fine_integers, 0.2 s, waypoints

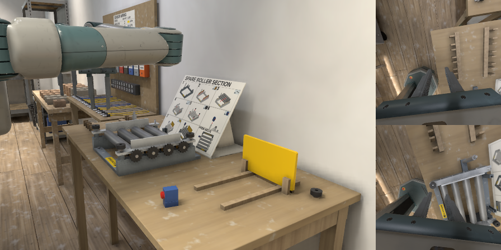R 459 112 178, 0 0 -100, 82 -57 0, 43. L 464 434 194, 0 0 -100, 98 -18 0, 43. Base. Camera -27 -907 375, 65 72 -24, 74 -67 1
45905,11242,17776,27866,14504,26,4314,46350,43438,19354,24119,20063,21,4349,0,0,0

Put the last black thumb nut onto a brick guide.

48185,4918,19490,28860,12397,7,4314,46366,43362,19382,24136,20076,46,4349,-8,-9,3
